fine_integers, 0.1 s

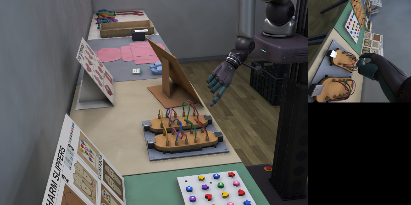R 423 234 175, 57 -23 -79, 37 93 0, 0, tips 33 81 94, 29 111 121, 5 39 68, -10 37 63, -22 38 56. Base. Camera 760 1369 689, -9 -90 -42, -99 12 -4
42305,23398,17529,4684,24422,-1586,0,3348,8081,9435,2907,11100,12081,506,3907,6756,-986,3650,6297,-2222,3752,5609,0,0,0

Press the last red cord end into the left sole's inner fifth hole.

43467,22561,17782,4052,24747,-1934,0,3332,7903,9499,2897,11021,12121,504,4000,6440,-1004,3745,5897,-2196,3757,5553,-1,-1,0
